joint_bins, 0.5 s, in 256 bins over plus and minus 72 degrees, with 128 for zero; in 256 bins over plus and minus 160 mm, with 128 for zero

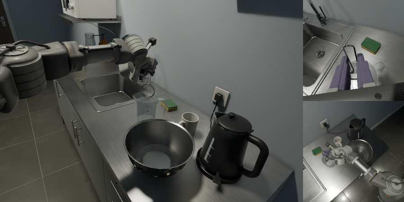R joints -14 83 -83 54 -66 -46 -42, 847 -162 277, 78 -12 -61, -19 -98 -4, 17. Torso joints 297. Camera 82 -282 566, 86 11 -49, 17 -98 6

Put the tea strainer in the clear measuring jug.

132 140 134 119 136 139 124 0 128
